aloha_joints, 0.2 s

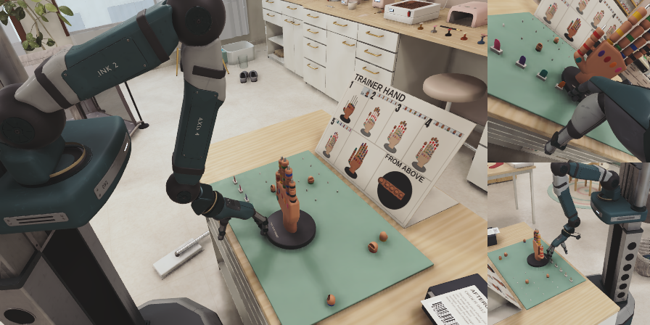R joints -12 64 138 -59 4, 384 87 27, -1 4 -100, 99 16 0, 96, tips 15 -12 123, 21 102 125, 5 99 126. Torso joints 718. Base. Camera 465 -512 685, -7 81 -58, 99 0 -12
[-0.211, 1.120, 2.410, -1.034, 0.067, 1.00, 0.015, -0.012, 0.123, 0.021, 0.102, 0.125, 0.005, 0.099, 0.126, 0.718, 0.000, 0.000, 0.000]

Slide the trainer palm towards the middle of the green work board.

[-0.211, 1.115, 2.386, -1.001, 0.071, 1.00, 0.015, -0.012, 0.123, 0.021, 0.115, 0.121, 0.002, 0.124, 0.120, 0.718, 0.000, 0.000, 0.000]
